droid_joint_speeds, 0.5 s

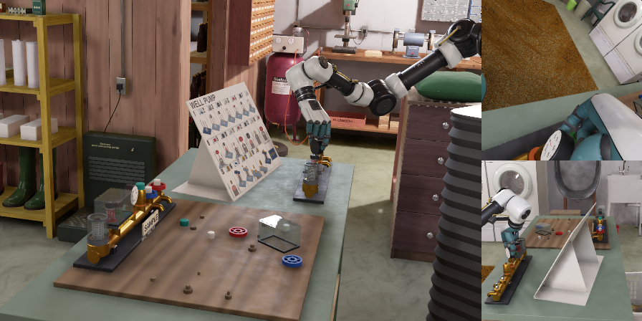R joints 34 36 81 69 -108 -68, 465 -403 1006, -2 -1 -100, 23 97 -2, 26, tips 14 18 124, 14 74 125, 6 45 63, -10 43 56, -22 42 50. Torso joints 446. Base. Camera 1891 808 1482, -65 -71 -28, -75 66 4

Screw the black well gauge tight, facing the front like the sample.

[-0.02, -0.01, -0.04, 0.00, 0.04, -0.08, 0.88, 0.000, 0.000, 0.000, 0.000, 0.000, 0.000, 0.000, 0.000, 0.000, 0.000, 0.000, 0.000, 0.000, 0.000, 0.000, 0.000, 0.000, 0.000, 0.000]
